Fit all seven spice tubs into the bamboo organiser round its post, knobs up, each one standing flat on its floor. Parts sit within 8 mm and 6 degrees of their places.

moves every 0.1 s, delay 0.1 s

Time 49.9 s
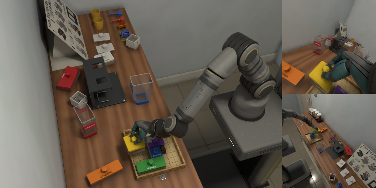C550 R497745400458589481455498589005t513526604i513550605m505537556e577658428

R564490491501505500500
R563496491500504500500
R558506492500503500500
R550515493500502500500
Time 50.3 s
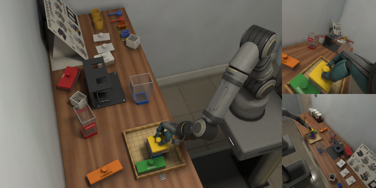C550 R519743397456588483459497591005t513526604i513550605m505537556e588653430

R535522495
R520524497
R508519499
R503511500
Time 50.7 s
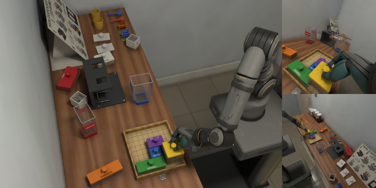C550 R529751395456588484460497592005t513526604i513550605m505537556e587654427

R500504501
hold
R499500501
hold
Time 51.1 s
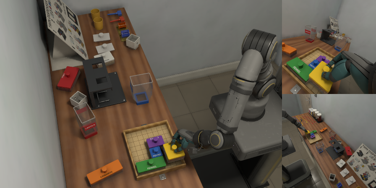C550 R529752395456588484460497592005t513526604i513550605m505537556e587654426

hold
R499501500500500499500
R499503500499501498500
R499505500
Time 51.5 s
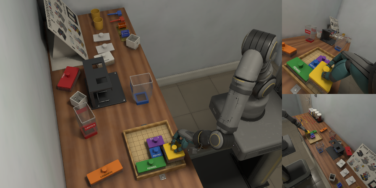C550 R529752395457589484460497592005t513526604i513550605m505537556e586654426

R499506501
R499506501499500499500
R499506501
R499506501
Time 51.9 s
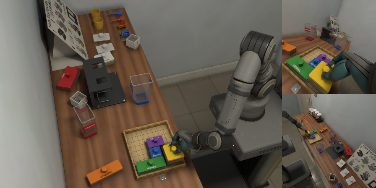C550 R529755395458589483461499592005t513526604i513550605m505537556e585655425

R499506500
R498506500
R498505500
R498506501
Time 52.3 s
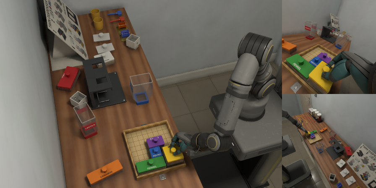C550 R528757395458589483461499592005t513526604i513550605m505537556e583656424

R499506501
R499506501
R500506501
R500506501
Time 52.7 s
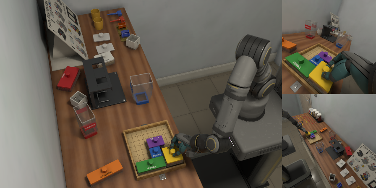C550 R528759395458589483461499592005t513526604i513550605m505537556e582657423

R500506500
R500505500
R500506500
R500506501
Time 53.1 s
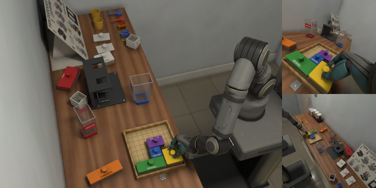C550 R528762395458589483461499592005t513526604i513550605m505537556e581658422

R500506501
R500504500
hold
hold
